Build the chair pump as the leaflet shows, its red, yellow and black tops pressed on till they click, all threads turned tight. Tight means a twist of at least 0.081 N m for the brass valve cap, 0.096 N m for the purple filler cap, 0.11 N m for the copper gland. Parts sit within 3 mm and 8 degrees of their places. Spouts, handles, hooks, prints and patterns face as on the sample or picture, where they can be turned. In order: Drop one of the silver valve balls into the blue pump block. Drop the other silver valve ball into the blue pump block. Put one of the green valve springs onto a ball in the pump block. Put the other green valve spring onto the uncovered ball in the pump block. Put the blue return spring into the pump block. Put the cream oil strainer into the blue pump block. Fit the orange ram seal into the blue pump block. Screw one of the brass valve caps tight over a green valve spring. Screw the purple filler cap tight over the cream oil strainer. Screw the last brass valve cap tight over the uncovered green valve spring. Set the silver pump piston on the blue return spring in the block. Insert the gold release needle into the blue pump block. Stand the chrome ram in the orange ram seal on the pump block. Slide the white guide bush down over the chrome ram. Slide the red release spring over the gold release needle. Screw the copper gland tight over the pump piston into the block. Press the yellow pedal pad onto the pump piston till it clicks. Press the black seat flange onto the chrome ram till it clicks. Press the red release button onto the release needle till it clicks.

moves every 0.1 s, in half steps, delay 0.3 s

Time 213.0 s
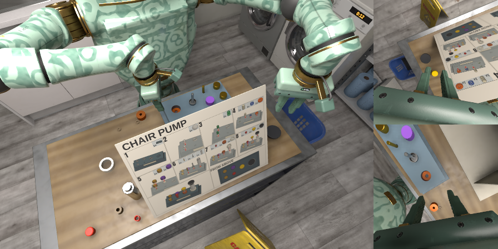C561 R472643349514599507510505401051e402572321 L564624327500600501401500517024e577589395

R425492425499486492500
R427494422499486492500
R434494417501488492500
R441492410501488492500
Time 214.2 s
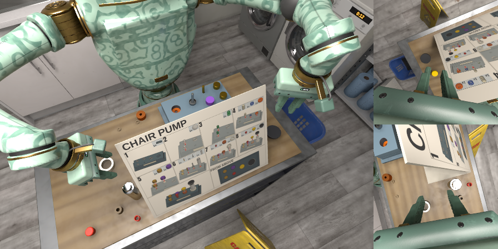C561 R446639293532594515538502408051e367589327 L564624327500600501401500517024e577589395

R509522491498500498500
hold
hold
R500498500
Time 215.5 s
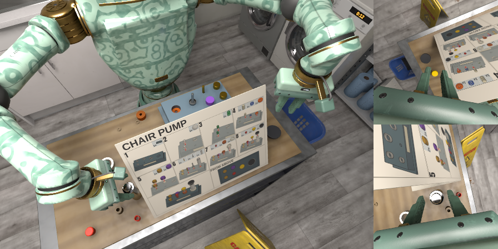C561 R454652283534593515541500409051e379595321 L564624327500600501401500517024e577589395

R500504500
hold
R500498502500500500473
hold
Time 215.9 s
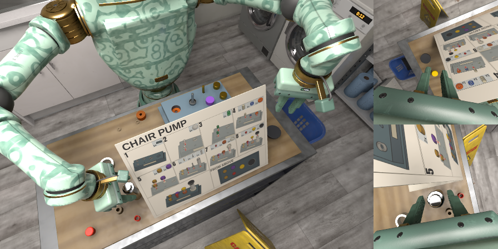C561 R454657283535593515541500409051e380598321 L564624327500600501401500517024e577589395

hold
hold
hold
hold
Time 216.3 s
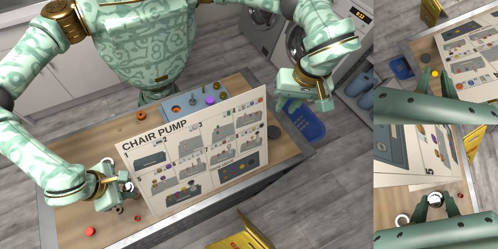C561 R454657283535593515541500409034e380598321 L564624327500600501401500517024e577589395

R497484504
R493466507
R482454522
R467452543
R455458564
R453466580e427480539
R469472592
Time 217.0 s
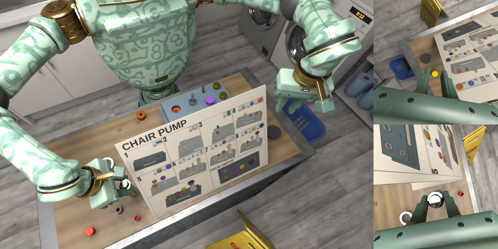C561 R452651285534593515541500409034e376596322 L564624327500600501401500517024e577589395

R490474600
R515476600
R535480597
R550484591
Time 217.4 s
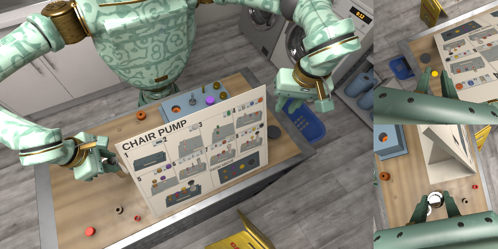C561 R444644302534593515540499409034e362592330 L564624327500600501401500517024e577589395

R559484584
R568484584e553472472
R570486580
R571488578
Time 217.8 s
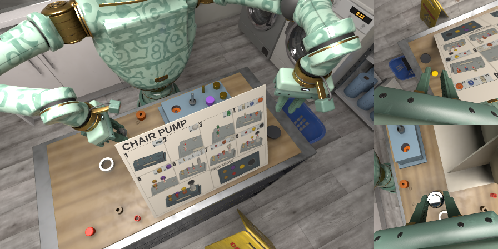C561 R450641322534593515541500409034e361590331 L564624327500600501401500517024e577589395

R573488576
R573490574
R573494574
R570502570
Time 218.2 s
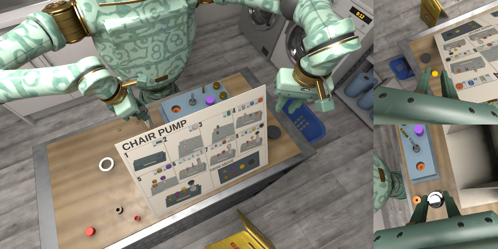C561 R465639340534593515541500409034e374584324 L564624327500600501401500517024e577589395

R561510562
R538518540
R517522519
R505514507
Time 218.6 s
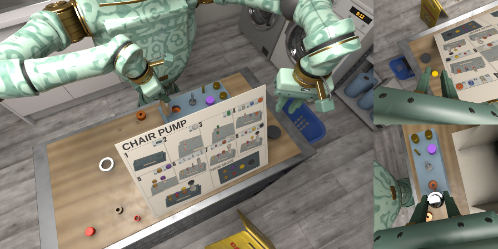C561 R481638356534593515541500409034e396579320 L564624327500600501401500517024e577589395

hold
hold
hold
R498500500
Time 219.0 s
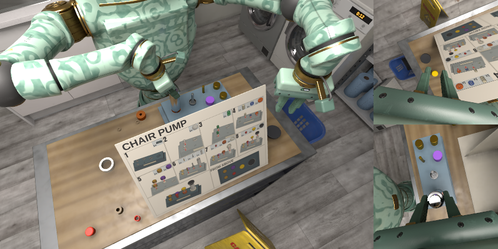C561 R486643361534593515541500409034e404580319 L564624327500600501401500517024e577589395

R498504500
R500506502
R500506502
R500506502
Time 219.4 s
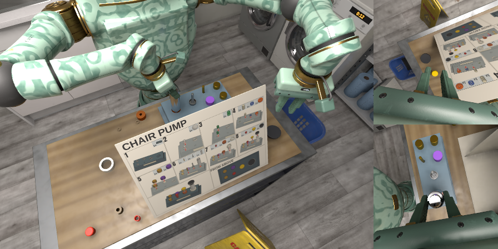C561 R486643361534593515541500409034e404580319 L564624327500600501401500517024e577589395

R498506502
R498508502
R500508500
R500508500
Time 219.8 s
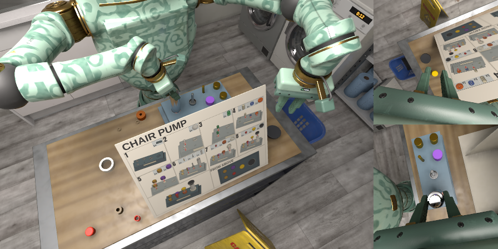C561 R486645361534593515541500409034e405582318 L564624327500600501401500517024e577589395

R498506502e500500500
R498506502e500500500
R500506502e504502501
R500504502e502500500
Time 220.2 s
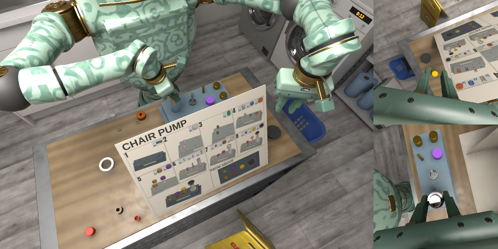C561 R486648361534593515541500409034e405583318 L564624327500600501401500517024e577589395

hold
hold
R500502500500500500511
hold
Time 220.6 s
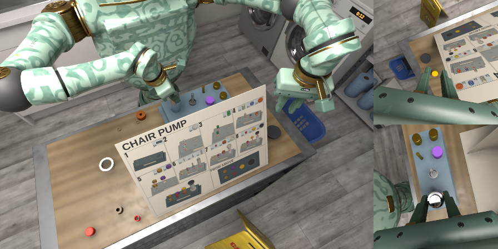C561 R486649361534593515541500409034e406583318 L564624327500600501401500517024e577589395

hold
hold
hold
hold
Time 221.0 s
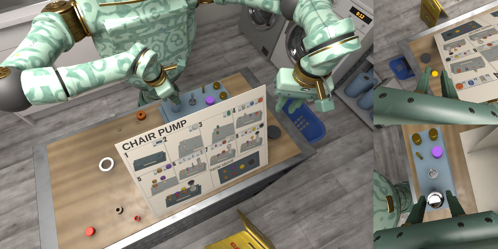C561 R486650361534593515541500409045e406584318 L564624327500600501401500517024e577589395

R498488502
R498476502
R500470502
R500468502
R498464498
R491462493
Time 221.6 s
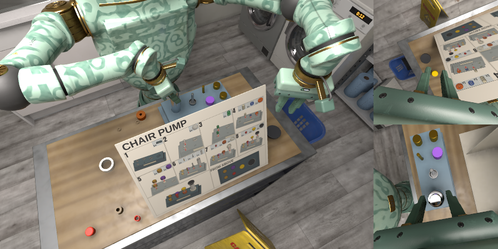C561 R486647361534593515541500409045e405582318 L564624327500600501401500517024e577589395

R471474477
R450494460502504502522
R436512445503514507500
R427524440504522513500
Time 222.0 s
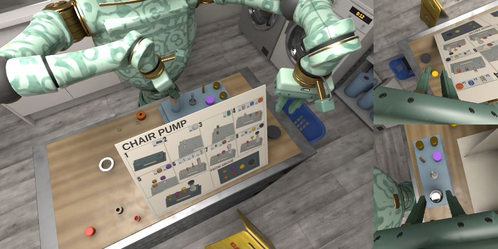C561 R485640361534593515541500409045e403577320 L564624327500600501401500517024e577589395

R429528440504528515500
R432528443503532517500
R435526447503532517500
R437524450501532516500
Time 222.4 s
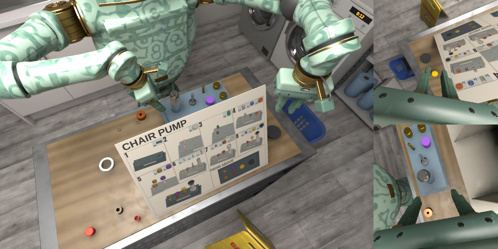C561 R472641349531594514532504405067e386580321 L564624327500600501401500517024e577589395

R441524450501534516500
R443524450502534514500
R443522452500532514500
R443522452500532514500
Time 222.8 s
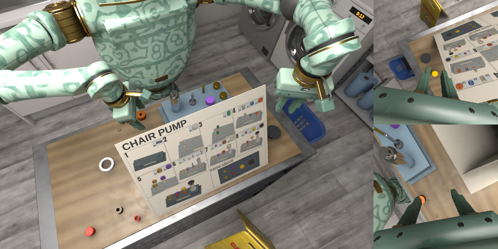C561 R457647337523597510507509401067e374583325 L564624327500600501401500517024e577589395

R441522450500534514500
R439524450498534514500
R439526450496532514500
R439532450496532514500e480506511
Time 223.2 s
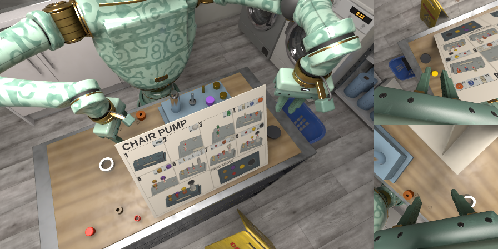C561 R445653326515599507481510402067e366585328 L564624327500600501401500517024e577589395

R443546452496532512500
R452558460496528510500
R470556475497520508500
R487542490497512504500
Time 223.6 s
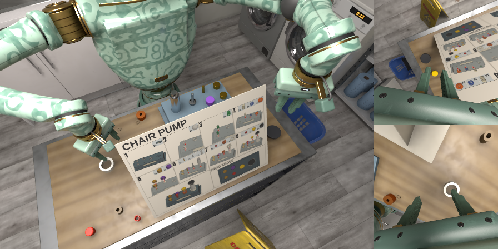C561 R431659314506600503456505410067e360587332 L564624327500600501401500517024e577589395

R496522499
R500506502
hold
hold
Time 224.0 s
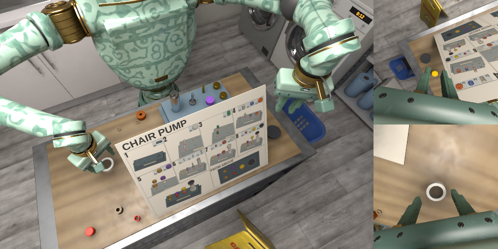C561 R424671308501600500442501419067e360591331 L564624327500600501401500517024e577589395

R500514502500500502500
R497528504
R498528502
R498522502
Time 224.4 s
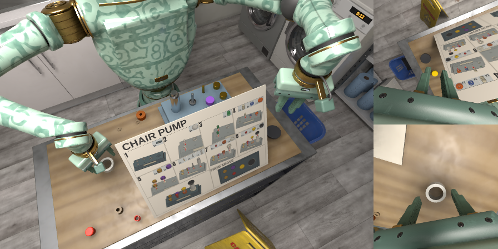C561 R424672308501600500441501419067e360592331 L564624327500600501401500517024e577589395

R500512502
hold
hold
R500498500500500500479
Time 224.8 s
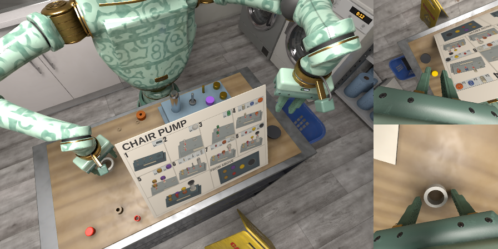C561 R424678309500600500441500419067e361594330 L564624327500600501401500517024e577589395

hold
hold
hold
hold
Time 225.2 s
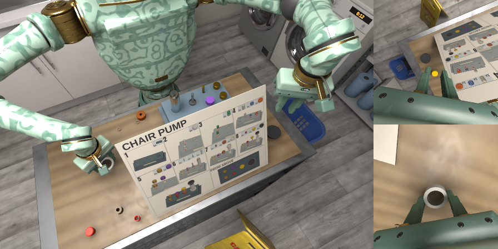C561 R424678308500600500441500419050e361594330 L564624327500600501401500517024e577589395

hold
R501478504
R507456509
R525440524
R542430541e517458493
R555430551500502500500e530452487
R562436556502506500500e545454483
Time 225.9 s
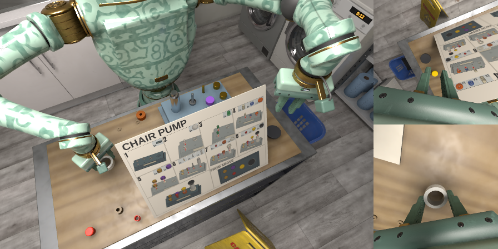C561 R425673309500600500441500419050e360592331 L564624327500600501401500517024e577589395

R566442559502508500500e558450481
R568446559500510498500
R569450560500512498500
R571454562502512500500
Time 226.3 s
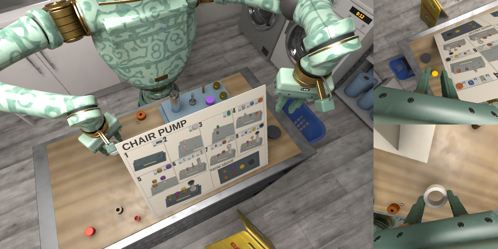C561 R436658320500600500439500420050e367583328 L564624327500600501401500517024e577589395

R573456562502512500500
R577458563502512498500
R577460563500512498500
R577462563500512498500
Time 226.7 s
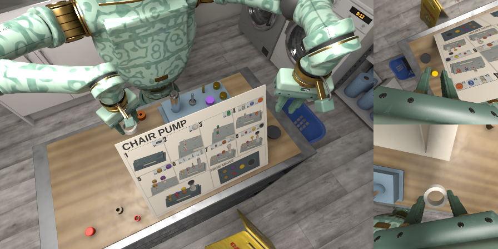C561 R451647333499600500433500426050e382571325 L564624327500600501401500517024e577589395

R577464563500510498500
R575470561502510498500
R570480556502508498500
R561492548
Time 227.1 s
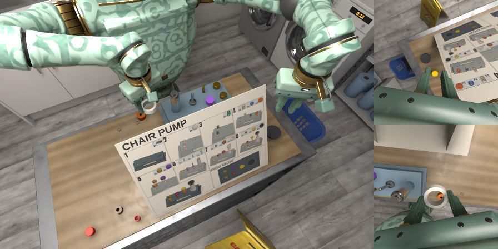C561 R467639347499600500426499432050e402559327 L564624327500600501401500517024e577589395

R539508533500502498500
R518520515
R506516503
hold
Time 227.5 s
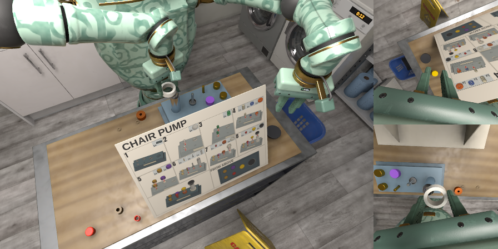C561 R482634359499600501423500436050e420554333 L564624327500600501401500517024e577589395

hold
hold
hold
R500502502
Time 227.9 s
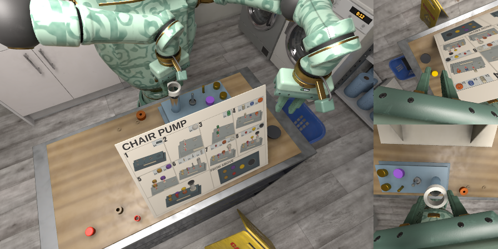C561 R485637361500600501422500437050e424555333 L564624327500600501401500517024e577589395

R502506502
R502508502
R500508500
R500508500
R500510502
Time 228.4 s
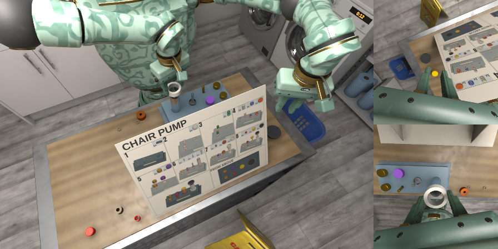C561 R485638361500600501422500437050e424555333 L564624327500600501401500517024e577589395

R500510502
R498508502
R498508500
R500508500
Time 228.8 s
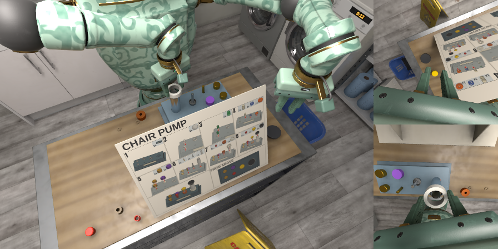C561 R485641361500600501422500437050e425556332 L564624327500600501401500517024e577589395

R500508502
R500508502
R500510502
R500508500
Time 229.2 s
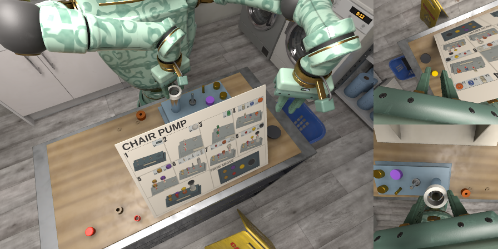C561 R485643361500600501422500437050e426558332 L564624327500600501401500517024e577589395

R498504500
hold
R500500502
hold
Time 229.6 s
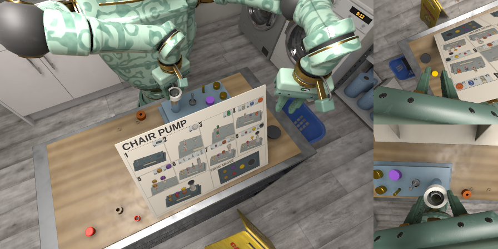C561 R485645361500600501422500437050e427559331 L564624327500600501401500517024e577589395

R500502500
R498512500
R498522500
R498532500
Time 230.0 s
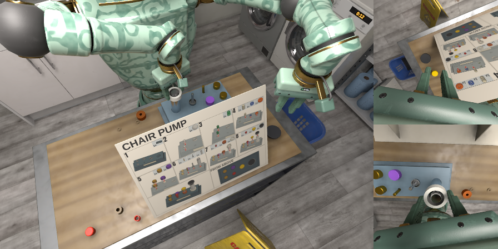C561 R485645361500600501422500437050e427559331 L564624327500600501401500517024e577589395

R500538502
R500542502
R500542500
R498538500
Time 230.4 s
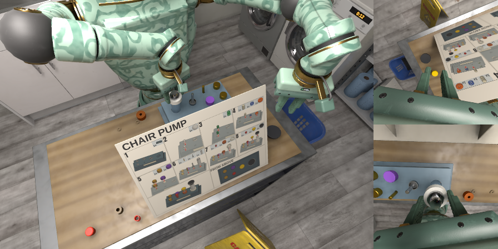C561 R485651361500600501422500437050e428561330 L564624327500600501401500517024e577589395

R498532502
R500526502
R500518502
R500508500
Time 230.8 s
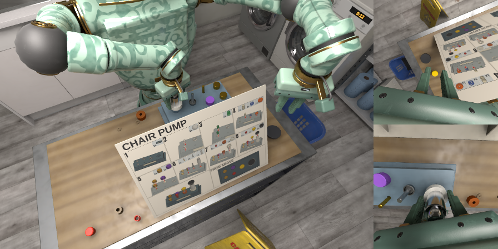C561 R485660361500600501422500437050e432567329 L564624327500600501401500517024e577589395

hold
hold
hold
R498498502500500500511
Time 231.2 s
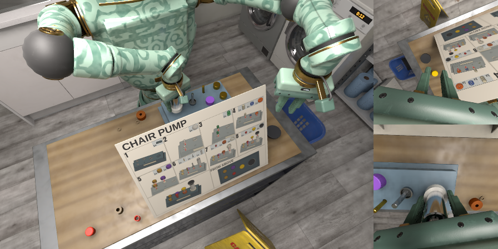C561 R485663361500600501422500437050e433570328 L564624327500600501401500517024e577589395

hold
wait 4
R500484500
R500470500
R500460502
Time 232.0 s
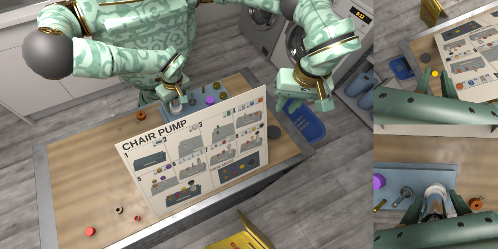C561 R485663361500600501422500437061e433570328 L564624327500600501401500517024e577589395

R500454502
R500450500
R500448500
R500444502
